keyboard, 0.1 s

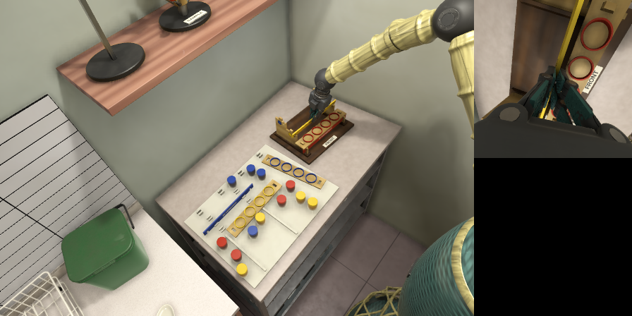R 199 1002 1007, -12 98 14, 64 18 -75, 5. Base. Camera 1123, -13 77 62, 99 16 0

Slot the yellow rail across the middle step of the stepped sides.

> f1 k1 l2 x5
